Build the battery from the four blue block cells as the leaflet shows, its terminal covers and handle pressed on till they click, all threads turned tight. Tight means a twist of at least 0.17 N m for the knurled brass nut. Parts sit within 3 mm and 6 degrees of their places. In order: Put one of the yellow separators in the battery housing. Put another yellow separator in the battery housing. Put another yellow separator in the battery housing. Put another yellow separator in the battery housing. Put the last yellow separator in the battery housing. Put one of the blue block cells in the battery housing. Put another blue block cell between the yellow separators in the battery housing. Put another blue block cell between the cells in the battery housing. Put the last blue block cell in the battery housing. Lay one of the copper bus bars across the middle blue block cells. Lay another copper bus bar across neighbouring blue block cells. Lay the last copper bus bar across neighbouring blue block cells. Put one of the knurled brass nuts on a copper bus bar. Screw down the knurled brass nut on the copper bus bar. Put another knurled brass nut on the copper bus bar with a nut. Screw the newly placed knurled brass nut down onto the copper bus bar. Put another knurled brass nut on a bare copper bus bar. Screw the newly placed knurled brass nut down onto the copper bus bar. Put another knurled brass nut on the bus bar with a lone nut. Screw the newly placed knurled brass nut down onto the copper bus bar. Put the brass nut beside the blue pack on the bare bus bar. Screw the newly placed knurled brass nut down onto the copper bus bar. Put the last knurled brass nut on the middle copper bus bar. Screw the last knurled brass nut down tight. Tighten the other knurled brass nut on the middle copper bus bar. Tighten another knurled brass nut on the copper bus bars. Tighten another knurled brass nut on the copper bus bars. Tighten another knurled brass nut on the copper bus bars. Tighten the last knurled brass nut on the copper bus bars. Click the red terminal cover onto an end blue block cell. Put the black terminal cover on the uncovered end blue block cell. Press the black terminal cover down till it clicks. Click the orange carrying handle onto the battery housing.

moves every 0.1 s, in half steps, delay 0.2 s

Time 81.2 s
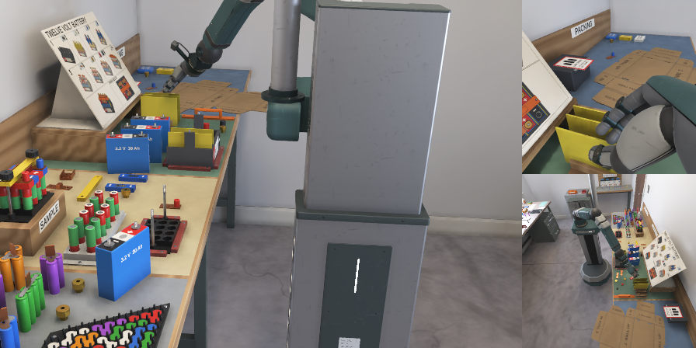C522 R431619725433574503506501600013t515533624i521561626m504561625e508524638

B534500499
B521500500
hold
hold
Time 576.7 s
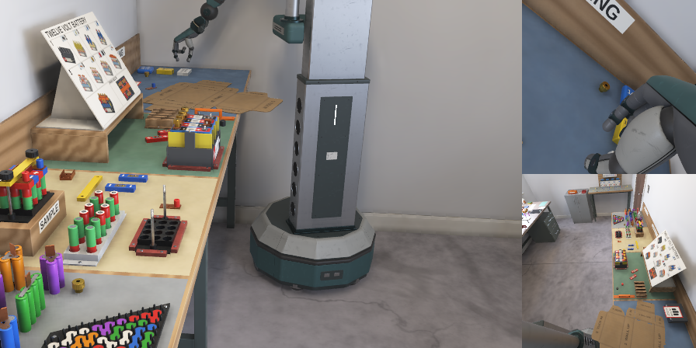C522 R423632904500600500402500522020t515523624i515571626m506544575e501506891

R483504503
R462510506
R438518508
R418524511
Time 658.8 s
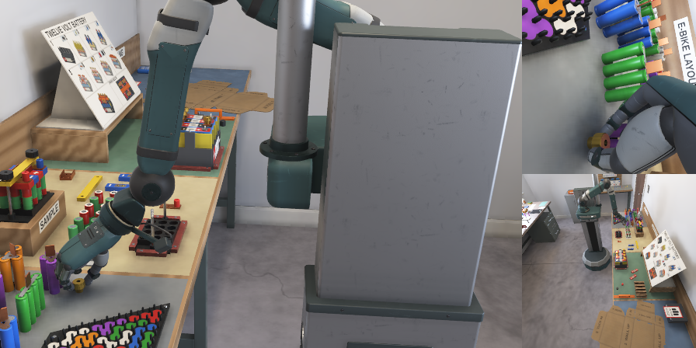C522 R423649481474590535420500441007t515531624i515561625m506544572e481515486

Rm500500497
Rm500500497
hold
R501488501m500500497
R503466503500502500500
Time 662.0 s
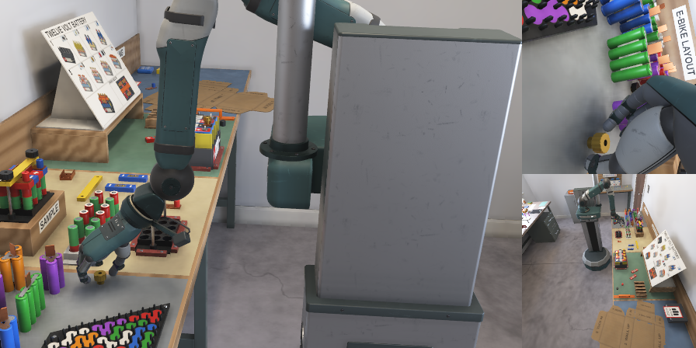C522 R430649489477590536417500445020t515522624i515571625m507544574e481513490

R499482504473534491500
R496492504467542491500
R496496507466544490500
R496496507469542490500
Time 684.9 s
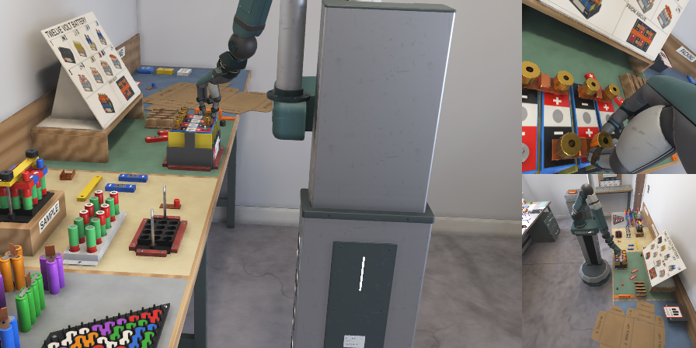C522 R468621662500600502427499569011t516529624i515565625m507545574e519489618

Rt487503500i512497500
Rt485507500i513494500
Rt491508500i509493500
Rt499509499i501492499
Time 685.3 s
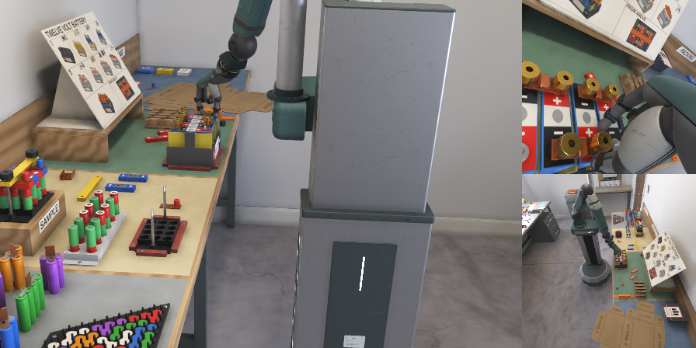C522 R468621663500600502427499569012t506528624i524566625m507545574e519489618

Rt507511499i496489498
Rt510511498i494488496
Rt510507500i496493498
Rt509506499i495494498
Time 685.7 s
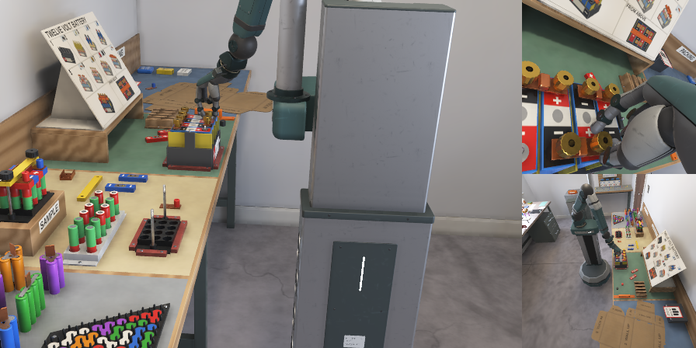C522 R468621663500600502427499569000t503537624i528556625m507545574e519489618

Rt510506498i495494497
Rt511507498i495494497
Rt512508497i495493496
Rt512509497i495493497
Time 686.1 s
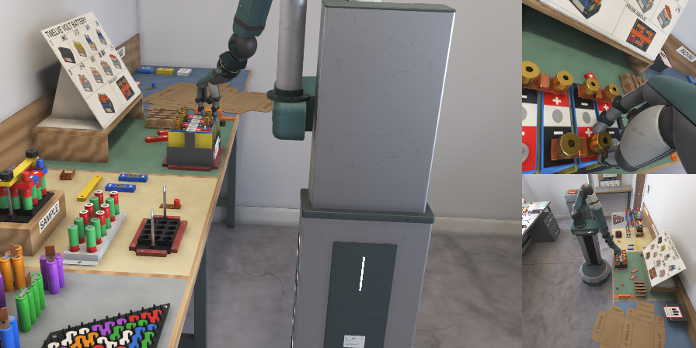C522 R468621663500600502427499569002t505535624i525558625m507545574e519489618

Rt512510497i495492497
Ri495491497
Rt509512496
Rt504498499i498502500
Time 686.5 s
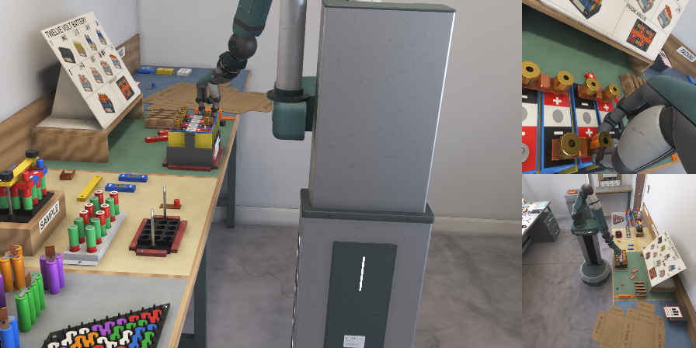C522 R468621663500600502427499569007t512532624i519562625m507545574e519490618

Rt502495499i499505500
Ri500505500
Rt495497500i504503500
Rt489501500i510499500
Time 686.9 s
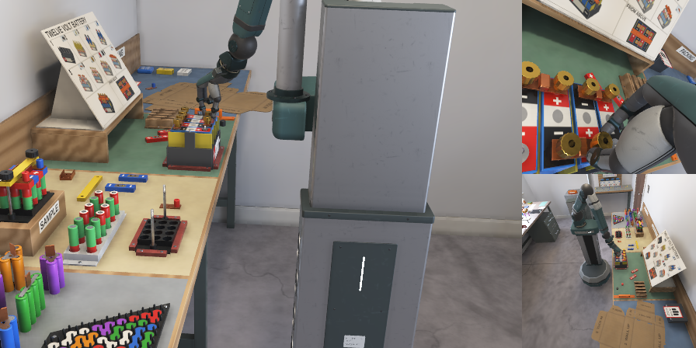C522 R468621663500600502427499569012t516528624i515565625m507545574e519490618

Rt485505500i514495500
Rt487507500i511493500
Rt495509500i504492499
Rt504511500i497490498
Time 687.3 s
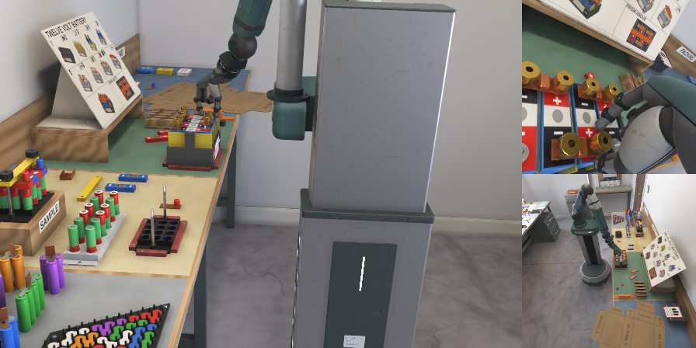C522 R468621663500600502427499569010t503529624i528564625m507545574e519489618

Rt510512499i494489497
Rt511507500
Rt510506499i496493498
Rt510506498i495494497
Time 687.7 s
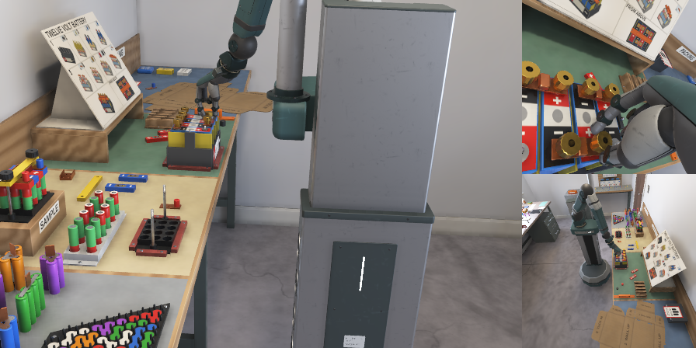C522 R468621663500600502427499569000t503537624i527557625m507545574e519489618

Rt510507498i494494497
Rt511507497i494493496
Rt512508497i495493497
Rt512509497i495492497
Rt511511497i496491497
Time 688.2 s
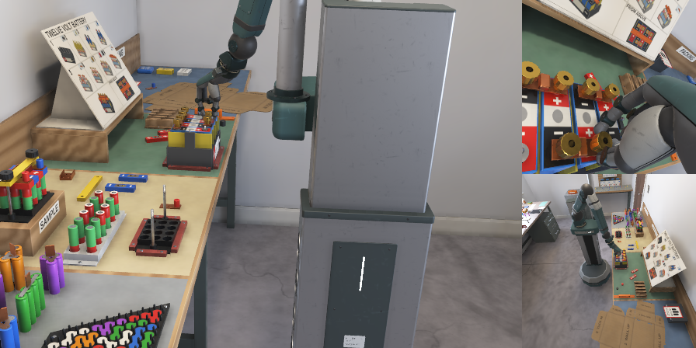C522 R468621662500600502427499569004t506534624i523559625m507545574e519489618

hold
Rt504499500i498502500
Rt502497500i498504500
Rt501495500i498505500
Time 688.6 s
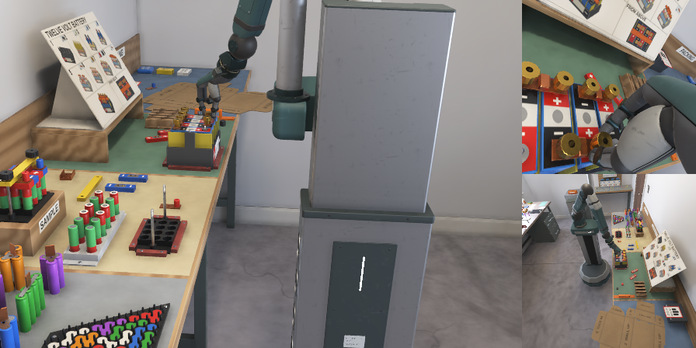C522 R468621663500600502427499569007t513531624i517562625m507545574e519489618

Rt498496500i502504500
Rt492499500i508501500
Rt487504500i513497500
Rt486507499i513493499
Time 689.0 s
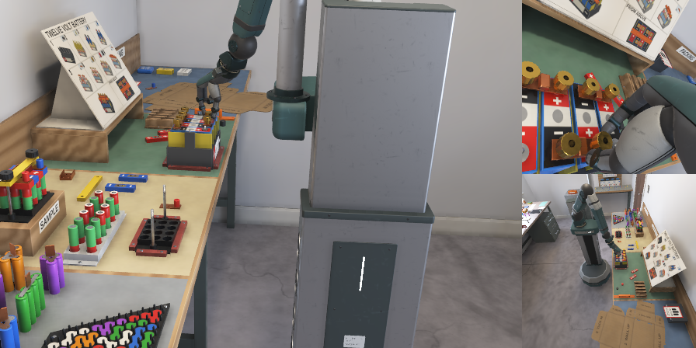C522 R468621663500600502427499569014t516527624i515567625m507545574e519489618

Rt492508499i507492499
Rt500509499i499491499
Rt507511499i494489498
Rt509511499i494489497
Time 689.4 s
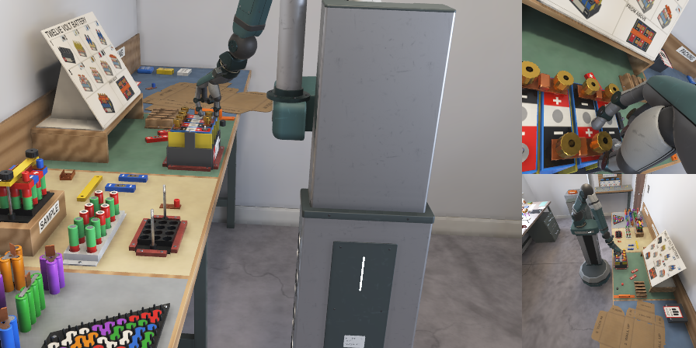C522 R468621663500600502427499569006t501532624i530561625m507545574e519489618

Rt510507500i496493498
Rt510506499i496494497
Rt510506498i495494497
Rt511507498i495494497
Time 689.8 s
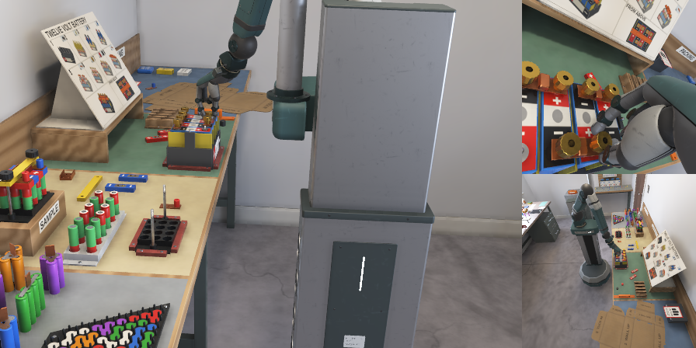C522 R468621663500600502427499569000t503536624i527556625m507545574e519489618

Rt511508497i494493496
Rt512509497i495492497
Rt512510497i495491497
hold
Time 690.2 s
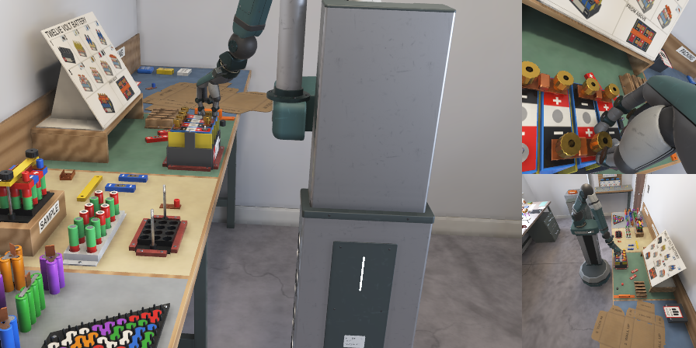C522 R468621663500600502427499569004t507534624i523560625m507545574e519489618

Rt508512496
Rt503498500i498503500
Rt502495500i498506500
Rt500495500i499505500
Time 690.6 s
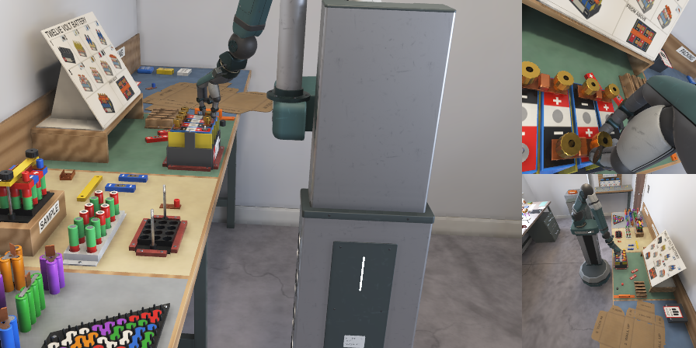C522 R468621663500600502427499569007t514531624i517562625m507545574e519489618

Rt495497500i505503500
Rt488502500i511498500
Rt485506500i514494500
Rt489508499i510492499
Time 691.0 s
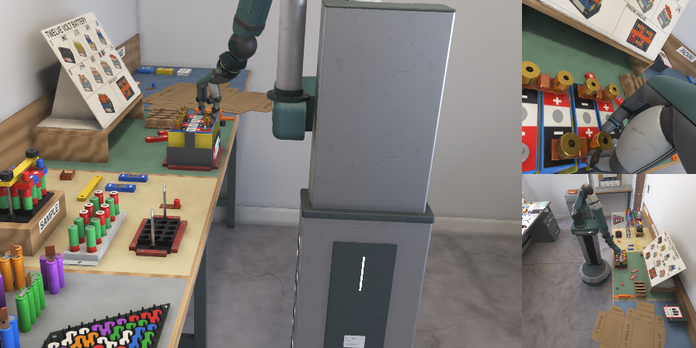C522 R468621662500600502427499569014t515527624i515567625m507545574e519489618

Rt498509499i503492499
Rt506511499i496490498
Rt509511499i493489497
Rt510507500i495493498
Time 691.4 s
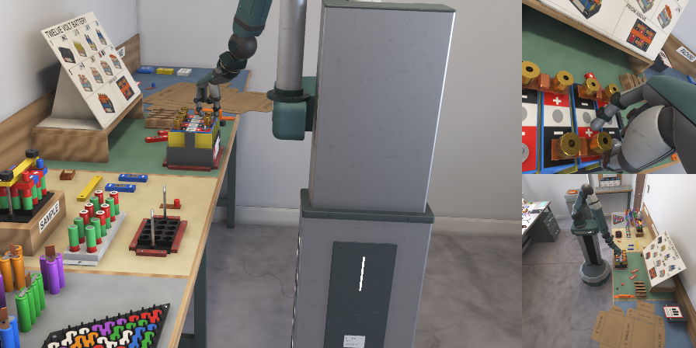C522 R468621663500600502427499569003t500534624i530559625m507545574e519489618

Rt510506499
Ri496494497
Rt510507498i495494497
Rt511507497i494493496
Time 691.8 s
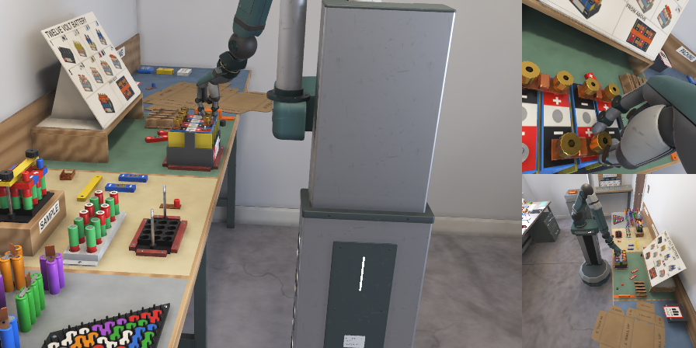C522 R468621663500600502427499569000t504536624i526557625m507545574e519489618

Rt512508497i495493497
Rt512509497i495492497
Ri496491497
Rt509512496
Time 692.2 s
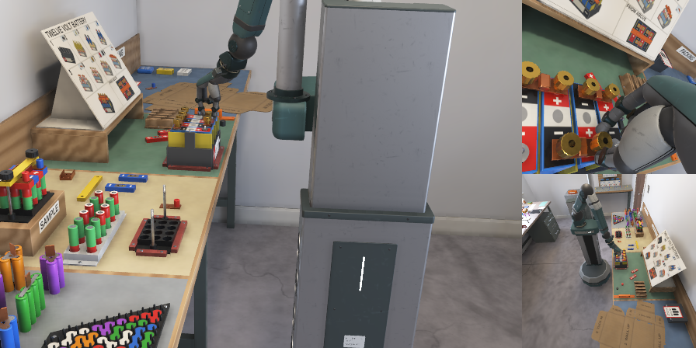C522 R468621663500600502427499569005t508532624i521560625m507545574e519490618

Rt504499500i498502500
Rt503496500i499505500
Rt501495500i499505500
Rt497497500i503503500
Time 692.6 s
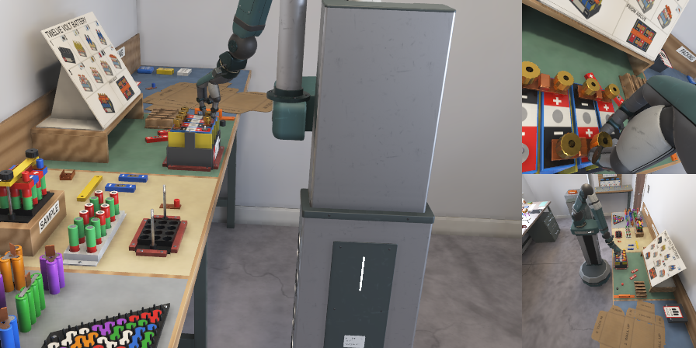C522 R468621663500600502427499569008t515531624i516563625m507545574e519490618

Rt490500500i509500500
Rt485505500i513496500
Rt486507500i512493500
Rt494508499i506493499
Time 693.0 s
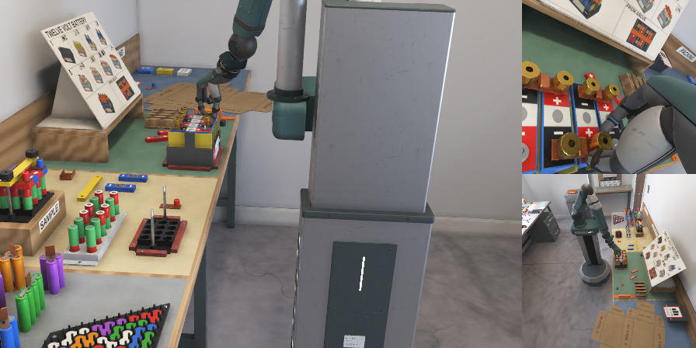C522 R468621663500600502427499569014t513527624i519567625m507545574e519489618

Rt503510499i499491498
Rt509512498i494489497
Rt510508499i494491498
Rt509506499
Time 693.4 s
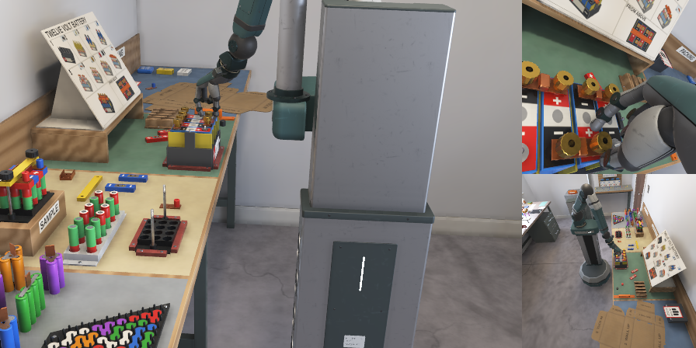C522 R468621663500600502427499569001t501536624i530558624m507545574e519489618

Rt509506499i495493498
Rt510507498i495494497
Rt511507498i495494497
Rt512508497i495493496
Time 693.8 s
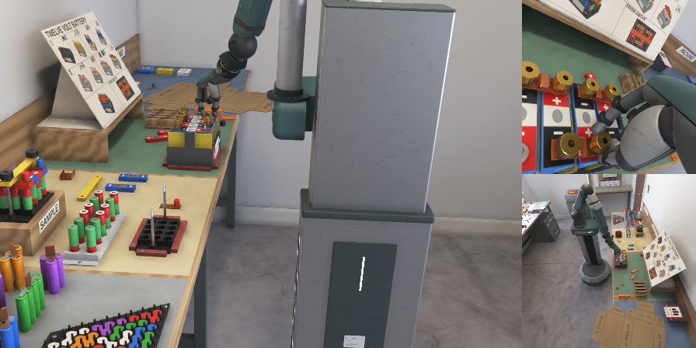C522 R468621663500600502427499569001t504535624i526557625m507545574e519489618

Rt512509497i495492497
Rt511510496i495491496
Ri497490497
Rt504500500i497502500
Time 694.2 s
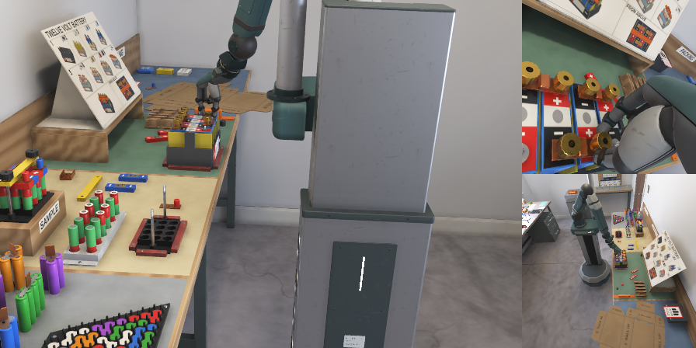C522 R468621662500600502427499569006t510532624i520561625m507545574e519489618

Rt503497500i499504500
Rt502495500i499505500
Rt499496500i501504500
Rt493499500i507502500
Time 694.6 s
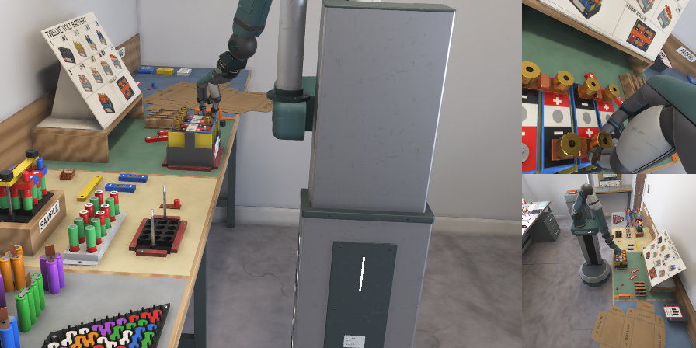C522 R468621662500600502427499569010t515530624i515564625m507545574e519489618

Rt487503500i512497500
Rt485507500i513494500
Rt490508500i508492500
Rt499509500i501492499
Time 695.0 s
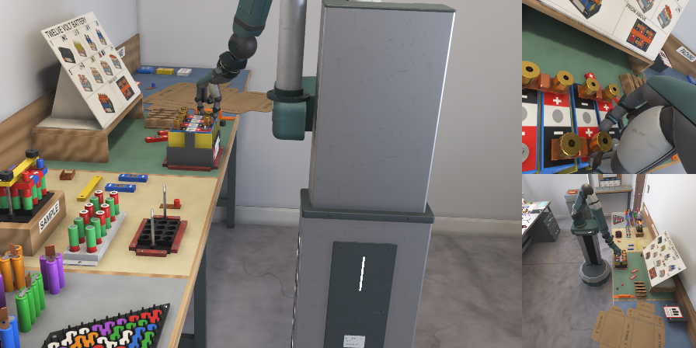C522 R468621663500600502427499569014t509527624i522567625m507545574e519489618

Rt507511499i496489498
Rt510511498i494489496
Rt510507499i495493498
hold
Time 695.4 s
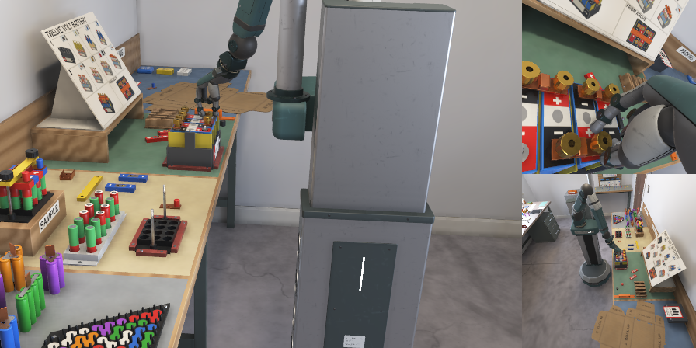C522 R468621663500600501427499569000t502536624i528557625m507545574e519489618

Rt510506498i495494497
Rt511507498
Rt512507497i495493496
Rt512509497i495493497
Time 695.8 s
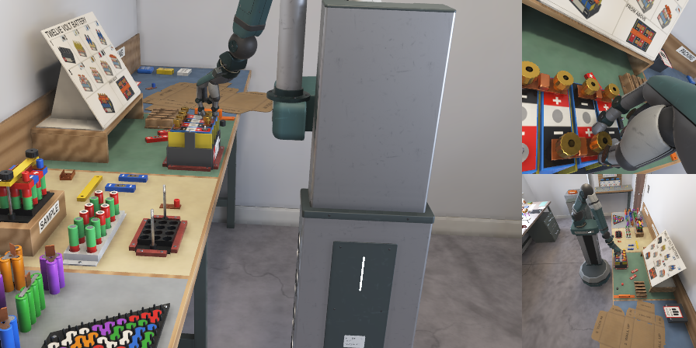C522 R468621663500600502427499569001t504535624i525558625m507545574e519489618

Rt511510497i494492497
Rt510511497
Rt509512496
Rt504509497i500492497
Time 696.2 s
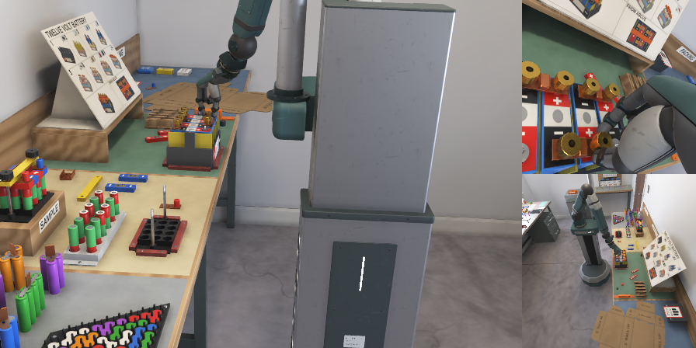C522 R468621662500600502427499569007t511532624i519561625m507545574e519490618

Rt502502499i499499499
Rt502496500i499505500
Rt502495500i499505500
Rt501496500
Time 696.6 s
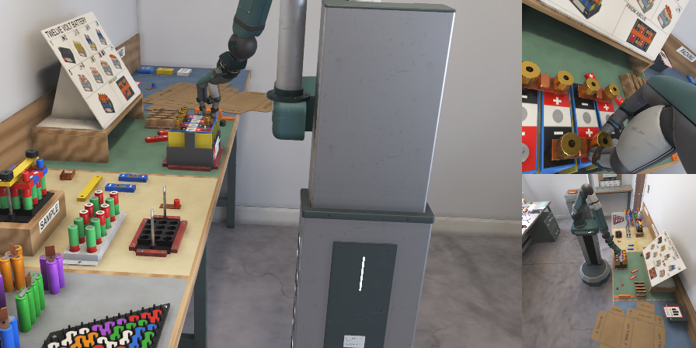C522 R468621663500600502427499569008t515531624i516563625m507545574e519490618

Rt499498500i500502500
Ri501501500
Rt501500500i500499500
Rt500500501i499500500m500499500
Rt499500500i500500501
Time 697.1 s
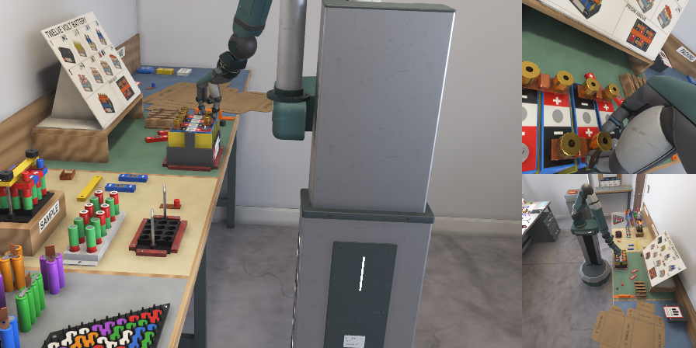C522 R468621663500600502427499569015t516526624i515567625m507545574e519489618

hold
Rt499506500i500495500m500499501
Rt499505500i500494500
Rt500505500i500494500
Rt500501500i500498500
Rt501504499i501495498m500500499
Rt501508498i502491497m500500497
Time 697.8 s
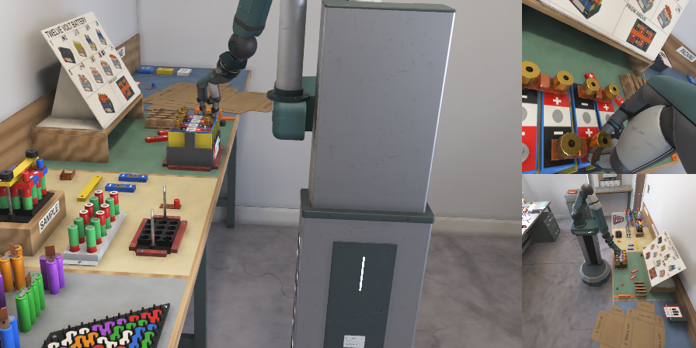C522 R468621663500600502427499569008t515530625i515563626m507544575e519489618

Rt501511497i502489497
Rm500500497
Rt500511497m500500497
Rm500500497
Rm500500497
